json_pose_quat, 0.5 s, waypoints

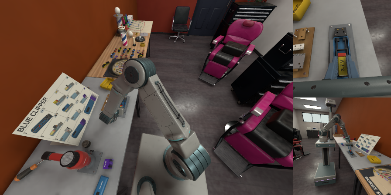R 354 433 51, 70 4 -72, 5 -100 -1, 18. Base. Camera -4 162 729, 58 9 -81, 16 -99 0
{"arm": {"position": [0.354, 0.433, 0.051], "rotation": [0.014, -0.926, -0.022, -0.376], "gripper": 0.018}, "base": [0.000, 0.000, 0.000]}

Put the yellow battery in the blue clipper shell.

{"arm": {"position": [0.355, 0.433, 0.037], "rotation": [0.014, -0.926, -0.018, -0.378], "gripper": 0.000}}
